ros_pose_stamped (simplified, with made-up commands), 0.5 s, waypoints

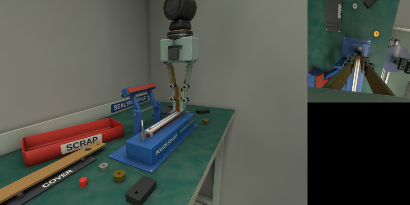R 650 -154 99, 0 0 -100, -100 0 0, 14. Camera 404 424 257, 52 -82 -23, -85 -53 -3
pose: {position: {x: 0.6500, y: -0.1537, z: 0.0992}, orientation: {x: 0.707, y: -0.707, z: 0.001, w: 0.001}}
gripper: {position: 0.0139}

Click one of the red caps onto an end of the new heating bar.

pose: {position: {x: 0.6500, y: -0.1535, z: 0.0875}, orientation: {x: 0.707, y: -0.707, z: -0.001, w: -0.001}}
gripper: {position: 0.0000}
